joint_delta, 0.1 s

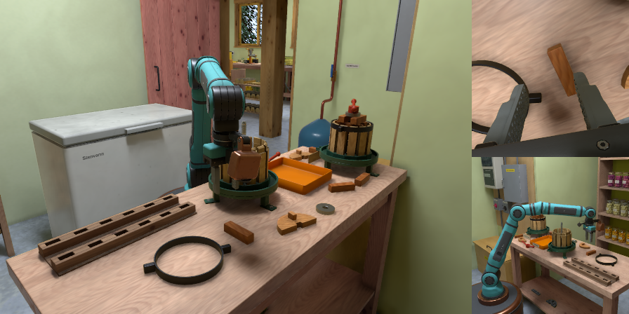R joints -14 21 76 0 82 -21, 848 202 141, 0 0 -100, -58 82 0, 48. Base. Camera 1661 273 500, -95 -5 -32, -6 100 0

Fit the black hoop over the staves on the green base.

R507560463497474549500
